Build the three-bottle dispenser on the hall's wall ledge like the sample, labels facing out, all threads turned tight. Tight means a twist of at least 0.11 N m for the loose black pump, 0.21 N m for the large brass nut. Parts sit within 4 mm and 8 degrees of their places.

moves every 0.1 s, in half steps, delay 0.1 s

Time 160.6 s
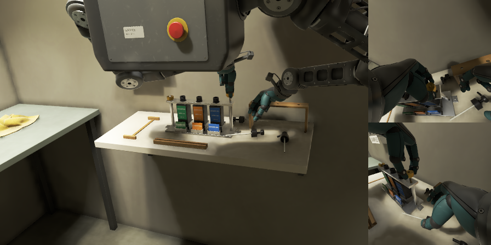C522 R556611531445584501501500600052t515513624i524580625m507580626r490540566e619546427 L536594544500600500493500400022t515473624i524437626m506436625r490457556e445562533

Lt502485496
hold
hold
L500500500500502500500
hold
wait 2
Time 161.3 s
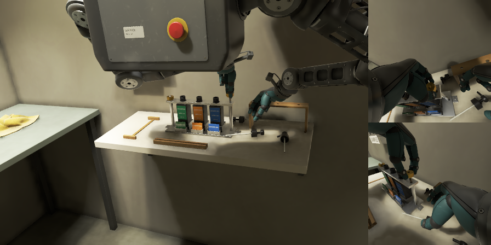C522 R556611531445583501501500600052t515513624i524580625m507580626r490540566e619546427 L536594544500600500492500400022t515473625i524437626m506436625r490456556e445562533

L501504502499500498500
L501508502498500496500
L498510501
L500510500
L500510500
L500510500
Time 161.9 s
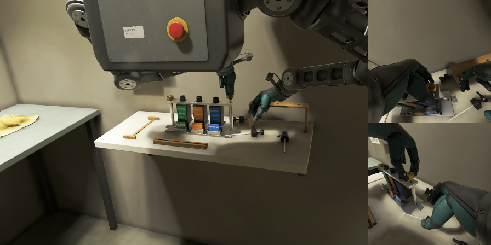C522 R556611531445583501501500600052t515513624i524580625m507580626r490540566e619546427 L536596544501600499492499400022t515473625i524437626m506436625r490456556e444562533

L500510500
L500510500t501485496i499508497
L500508500
L500508500
L500506500
